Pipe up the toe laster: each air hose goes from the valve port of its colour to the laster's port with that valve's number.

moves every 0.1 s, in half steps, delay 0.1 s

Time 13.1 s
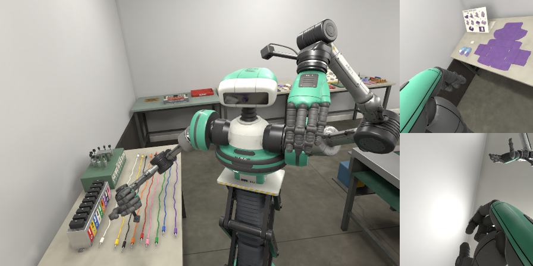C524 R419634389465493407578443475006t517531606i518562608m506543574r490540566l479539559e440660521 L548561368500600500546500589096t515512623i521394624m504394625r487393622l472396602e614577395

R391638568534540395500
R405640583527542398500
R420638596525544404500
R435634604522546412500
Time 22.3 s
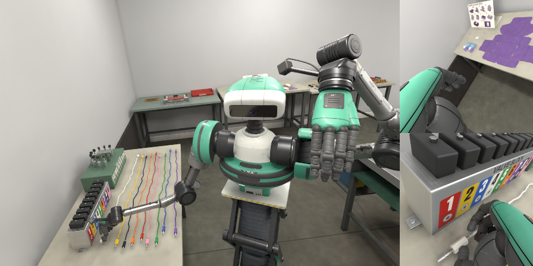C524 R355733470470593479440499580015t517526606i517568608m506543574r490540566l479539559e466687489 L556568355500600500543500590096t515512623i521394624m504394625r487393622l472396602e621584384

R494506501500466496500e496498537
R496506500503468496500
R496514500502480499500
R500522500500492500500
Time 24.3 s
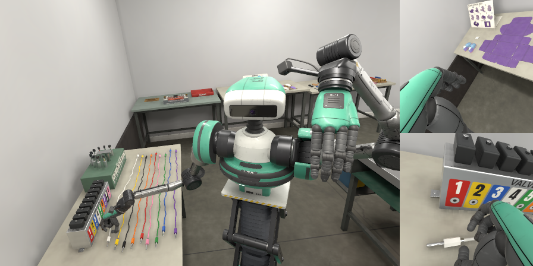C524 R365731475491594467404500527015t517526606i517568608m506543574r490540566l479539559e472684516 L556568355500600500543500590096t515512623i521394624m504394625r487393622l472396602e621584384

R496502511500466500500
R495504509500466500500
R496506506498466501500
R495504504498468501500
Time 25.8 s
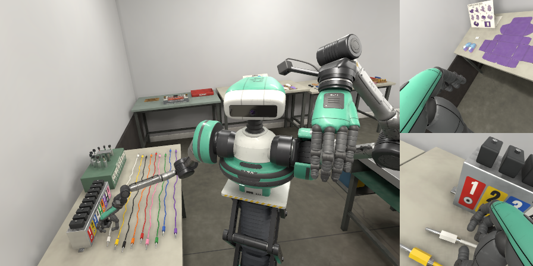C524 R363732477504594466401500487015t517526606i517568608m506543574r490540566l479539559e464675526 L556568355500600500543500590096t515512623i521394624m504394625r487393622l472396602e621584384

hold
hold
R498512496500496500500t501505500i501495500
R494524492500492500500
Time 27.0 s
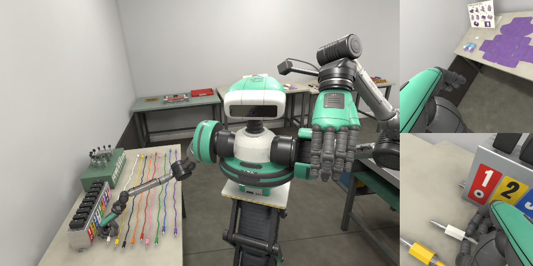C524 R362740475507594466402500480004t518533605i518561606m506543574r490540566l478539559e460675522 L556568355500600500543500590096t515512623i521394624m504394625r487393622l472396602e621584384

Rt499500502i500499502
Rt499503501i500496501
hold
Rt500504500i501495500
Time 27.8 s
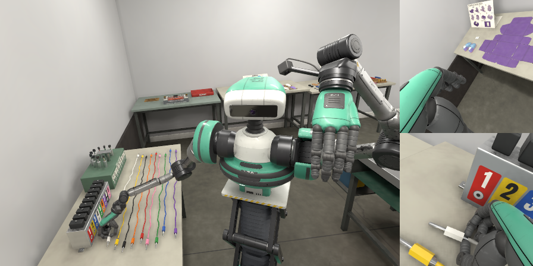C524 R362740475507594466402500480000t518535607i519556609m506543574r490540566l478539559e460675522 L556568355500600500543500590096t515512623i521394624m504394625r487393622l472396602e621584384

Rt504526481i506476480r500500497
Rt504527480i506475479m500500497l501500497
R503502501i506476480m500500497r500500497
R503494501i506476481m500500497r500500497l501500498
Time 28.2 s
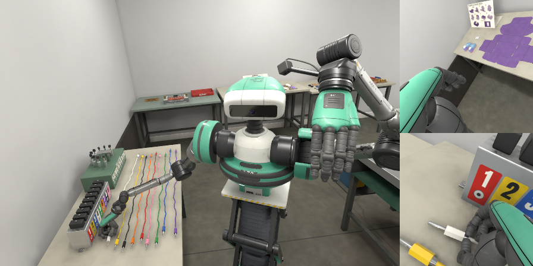C524 R362740475507594466402500480000t518538605i519554607m506543571r490540563l479539556e460675522 L556568355500600500543500590096t515512623i521394624m504394625r487393622l472396602e621584384

R503482501m500500497l500500498
R500466500t504525483i506476482m500500497r500500497l500500498
R499456498t503521486i505479485m500500497l500500498
R500454500t502518489i504482488m500500497r500501497l500501498
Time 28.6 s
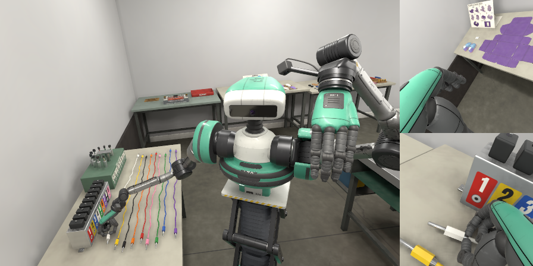C524 R362734475507594466402500480000t518538605i519554607m506543567r490540559l479539554e461674524 L555568355500600500543500590096t515512623i521394624m504394625r487393622l472396602e621584384

R498456501t502514492i503485491m500500497r500501497l500501498
R500474500t502513493i503486492m500500497l500501498
Rm500501498r499501498
hold
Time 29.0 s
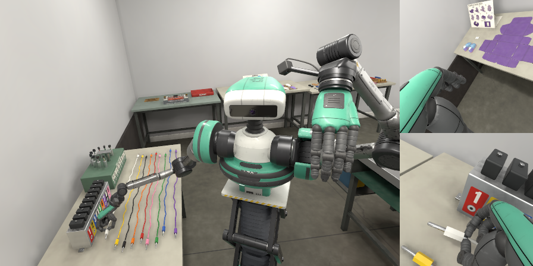C524 R362728475507594467402500480000t518537606i519554608m506544563r490541557l479541551e461673526 L556568355500600500543500590096t515512623i521394624m504394625r487393622l472396602e621584384

Rm500502499r499502499l500501499
R500496500
R501486502500510500500
R501474502499520498500
R503466505499528498500
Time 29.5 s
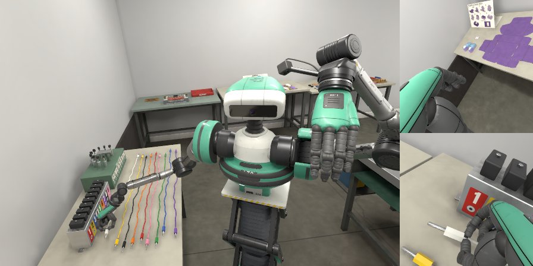C524 R362727475506594466401500485000t518537606i519554608m506545562r490543556l478542551e462674527 L555568355500600500543500590096t515512623i521394624m504394625r487393622l472396602e621584384

R503462507499534498500
R505466511498536496500t502516491i503485490
R506470513498536496500t502518489i504482488
R508476516498536496500t503521486i505480485
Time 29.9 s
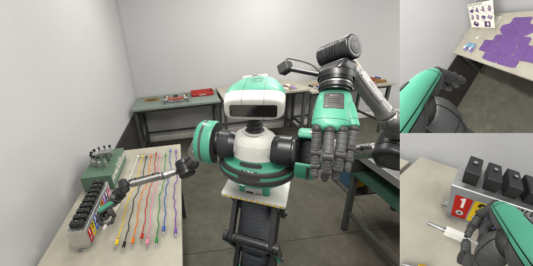C524 R363719477499593464401502510000t518537606i519554608m506546562r490543556l478542551e467677526 L556568355500600500543500590096t515512623i521394624m504394625r487393622l472396602e621584384

R506480517499538498500t503523484i505478483
R505484520499538498500t504526481i506476480e513512489
R508488521498536496500t505528479i507474478
R509492523498536496500t504526480i506475479
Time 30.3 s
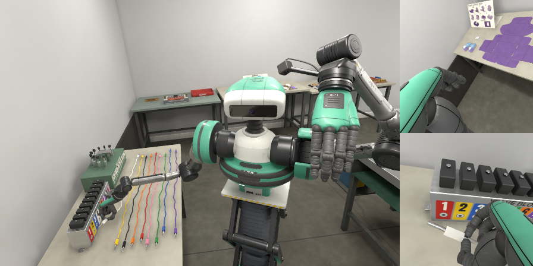C524 R364715481490593465407504537000t518538606i519554608m506546562r490543556l478542551e470680523 L556568355500600500543500590096t515512623i521394624m504394625r487393622l472396602e621584384

R508496525498536496500t503523484i505478483
R508500525500536496500t502519488i504481487m500500499r500501499l500501499
R508504525501536497500t502515491i503485490
R506508526499536498500t502514492i503486491
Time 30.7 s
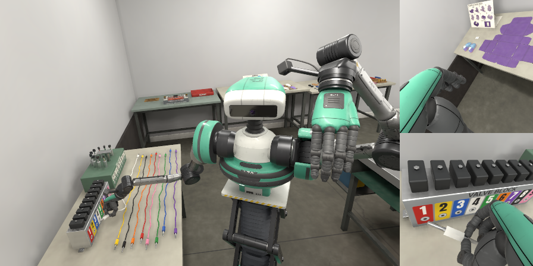C524 R365714487483593467421507561000t518538606i519554608m506546562r490543555l478542550e472683519 L556568355500600500543500590096t515512623i521394624m504394625r487393622l472396602e621584384

R506512526498538496500m500500501l500500501
R506514526498538496500
R505516524498536496500
R503518525499536498500e493504481
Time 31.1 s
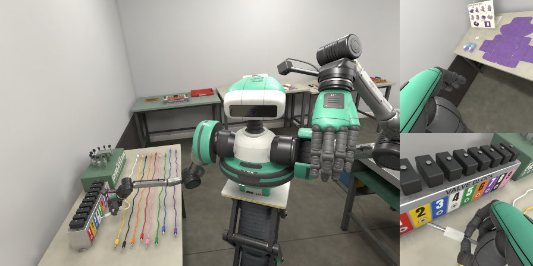C524 R366717493476593472442509581000t517537606i519554608m506545562r490544555l477542550e473685513 L556568355500600500543500590096t515512623i521394624m504394625r487393622l472396602e621584384

R502518523501536497500e490504483
R501520521500536496500e487504477
R500524522498538496500
R498524519499538498500
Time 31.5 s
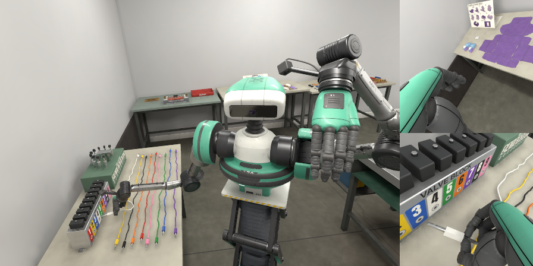C524 R367721498471593478466511593000t517537606i519554608m506546562r490544555l477542551e470686509 L556568355500600500543500590096t515512623i521394624m504394625r487393622l472396602e620584384

R497528517499536498500
R493536517499528498500
R488544517499520498500
R486542513501512497500
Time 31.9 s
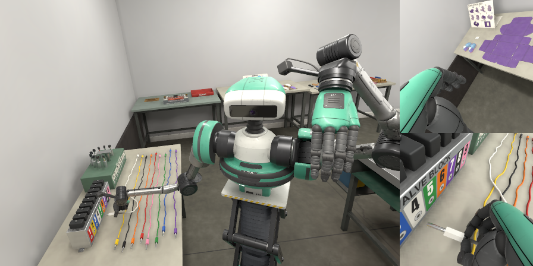C524 R365729502468593485489512599000t517537606i519554608m506546562r490544555l477542551e466686503 L556568355500600500543500590096t515512623i521394624m504394625r487393622l472396602e620584384

R487532506t502516490i503484489r500500501l501499500
R492516502t503519488i504482487
Rl501500500
Rt502515492i503486491
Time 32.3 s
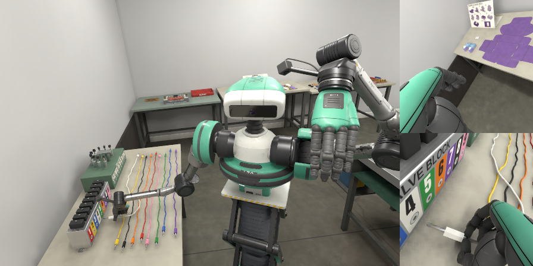C524 R363735504468594486493512599000t518537606i519554608m506546562r490543556l478542551e464685502 L555568355500600500543500590096t515512623i521394624m504394625r487393622l472396602e620584384

hold
R498500501
R488496499t502515491
R479492499
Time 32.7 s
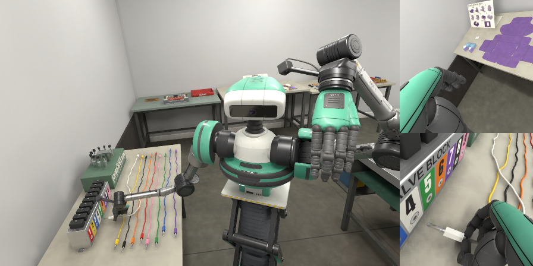C524 R363735504468594486493512599000t517537607i519554608m506546562r490543556l478542551e463685501 L556568355500600500543500590096t515512623i521394624m504394625r487393622l472396602e620584384

R481492498
R486496498
R488500499
R487498500
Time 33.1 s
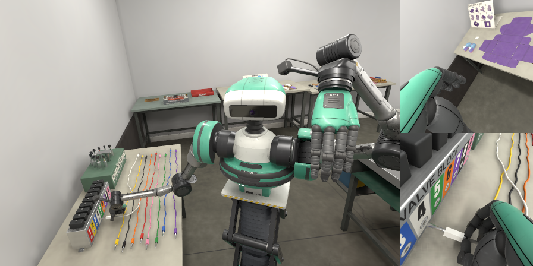C524 R359734503468594486493512599000t517537607i519554608m506546562r490543556l478542551e460683500 L555568355500600500543500590096t515512623i521394624m504394625r487393622l472396602e620584384

R485494496
R488494493
R493496495
hold
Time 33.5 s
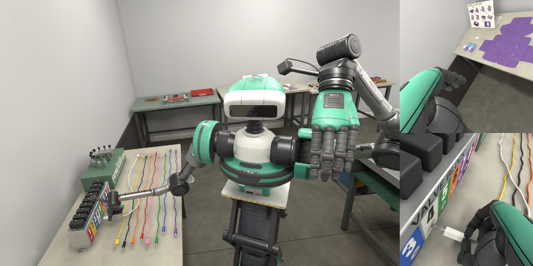C524 R356733502468594486493512599000t517537607i519554608m506546562r490543556l478542551e457682499 L555568355500600500543500590096t515512623i521394624m504394625r487393622l472396602e620584384

hold
hold
R490498498
R479498497
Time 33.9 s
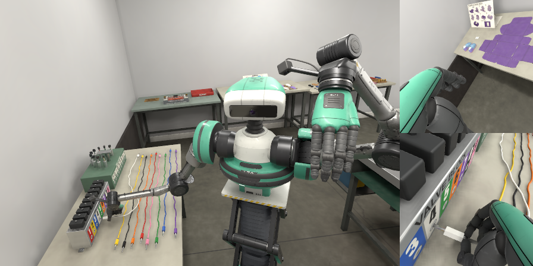C524 R355733502468594486493512599000t517537607i519554608m506546562r490543556l478542551e456681499 L556568355500600500543500590096t515512623i521394624m504394625r487393622l472396602e620584384

R471494496t502516490i503484489
R468492493t503519488i504482487
R470492492t504522485i505479484
R467488491t504524483i505477482
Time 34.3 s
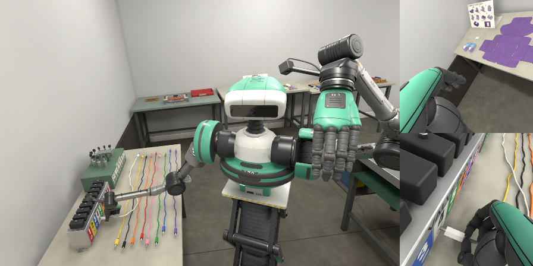C524 R352732502469594487494512599000t517537606i519554608m506546562r490543556l478542551e452678497 L557568355500600499543501590096t515512623i521394624m504394625r487393622l472396602e620584384

R472492493t504526480i506475479
R477492493499498503500t505528478i507473477
R486496498
R495498503
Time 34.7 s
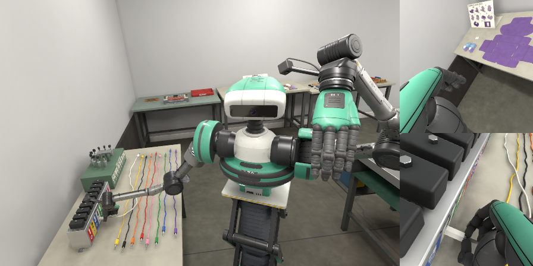C524 R350732501468594486493512599000t517538607i519555608m506546562r490543556l478542551e451678496 L556568355500600499543500590096t515512623i521394624m504394625r487393622l472396602e620584384

R501500502t505528477i507473476
R505502502
R505502502
hold
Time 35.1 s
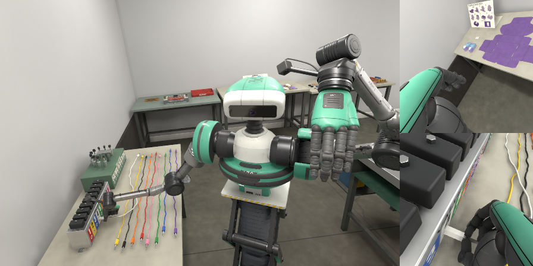C524 R351733501468594486493512599000t517538606i519555608m506546562r490543556l478542551e453679497 L555568355500600500543500590096t515512623i521394624m504394625r487393622l472396602e620584384

hold
Rt504525480i506475479m500499501r500499501l500499501
Rt502514491i503487490m500499505r500498504l501498502
Rt501499500i500502498m500500507r500498507l501499505
Rt500493500i499508499m500499510r500498508l501498505
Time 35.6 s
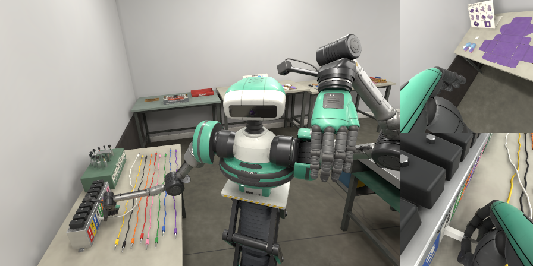C524 R351733501468594486493512599000t517538607i519555608m506544565r490542558l478541552e453679497 L555568355500600500543500590096t515512623i521394624m504394625r487393622l472396602e620584384

R505500502t500493500i499509499
Rt499493500m500499504r500499503l500500502
Rt500498500i500502501m500500502r500500502l500500502
hold
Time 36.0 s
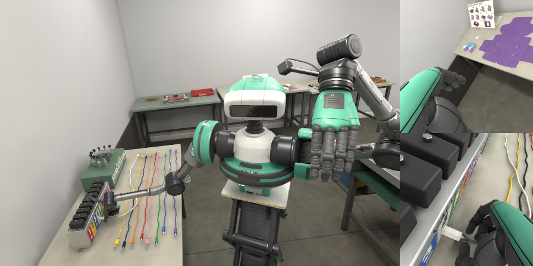C524 R352733502468594486493512599008t517530607i518564607m506543574r490540565l479540557e453679497 L556568355500600500543500590096t515512623i521394624m504394625r487393622l472396602e620584384

R502490499l500500502
R505470497e505502511
R513454494500490500500l500500501e515506522
R515446490501474502500
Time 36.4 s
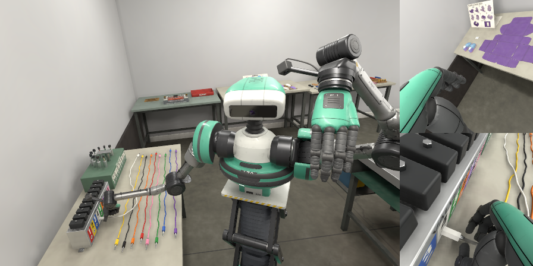C524 R352728501468594486492512599008t518531606i518563608m507544574r490540566l478540559e455680500 L555568355500600500543500590096t515512623i521394624m504394625r487393622l472396602e620584384

R518450487502460504500
R518458482502452504500
R520468477502448504500
R522476472503446505500
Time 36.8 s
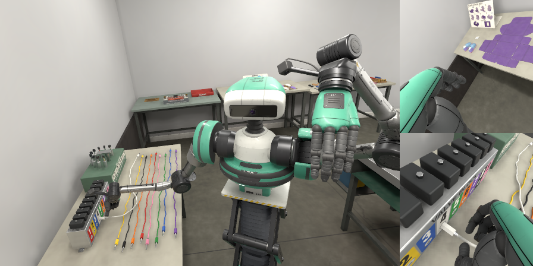C524 R356718497471593478462510592007t518531606i518563608m507544574r490540566l478539559e463683508 L556568355500600500543500590096t515512623i521394624m504394625r487393622l472396602e621584384

R527484467503446505500
R530488466502448504500e535500545
R533496462502448504500
R533502458502446504500
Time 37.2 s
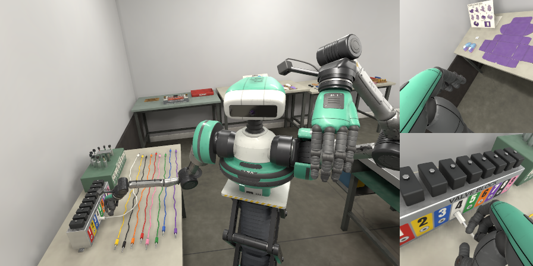C524 R363715490479593470429507570007t518531606i518563608m507544574r490540566l478539559e471683517 L556568355500600500543500590096t515512623i521394624m504394625r487393622l472396602e620584384

R533510458502448504500
R533518458502448504500
R531526458502446504500
R530534461502446504500e510482540
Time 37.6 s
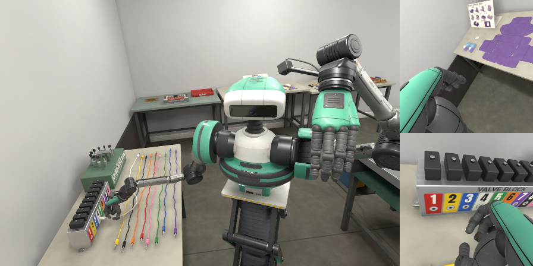C524 R371718480490593466407503536007t518531606i518563608m507544574r490540566l478539559e476682524 L556568355500600500543500590096t515512623i521394624m504394625r487393622l472396602e620584384

R527540467502448504500e500478538
R521546474502450504500e491476533
R514546482501462502500
R506542490501480502500
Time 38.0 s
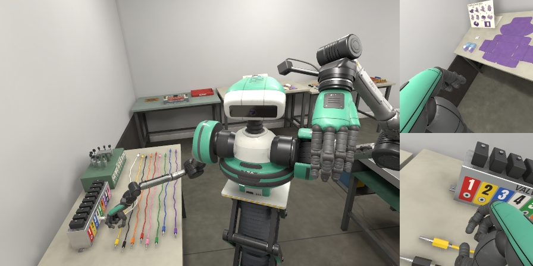C524 R376727474501594466400500499007t518531606i518563608m507544574r490540566l478539559e475677531 L556568355500600500543500590096t515512623i521394624m504394625r487393622l472396602e620584384

R503530496
hold
R500502500
hold
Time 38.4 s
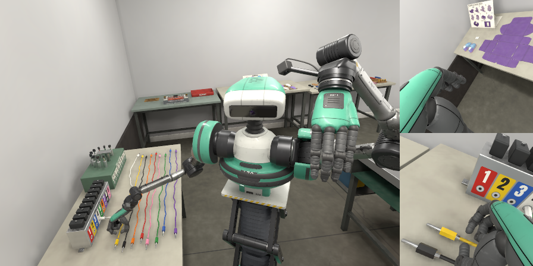C524 R377732473502594466400500494007t518531606i518563608m507544574r490540566l478539559e475677531 L556568355500600500543500590096t515512623i521394624m504394625r487393622l472396602e620584384

hold
R495510494
R490522489
R490530489
